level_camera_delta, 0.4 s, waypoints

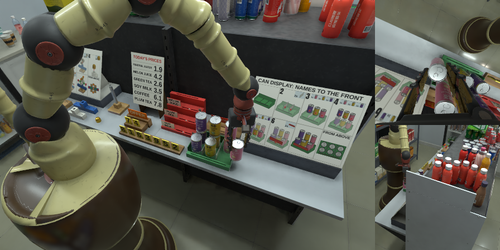R 168 677 579, 1 100 0, -100 1 -1, 51. Base. Camera 1702, -4 69 72, 100 6 0

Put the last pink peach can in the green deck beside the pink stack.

R456528531500478500494 B500500500
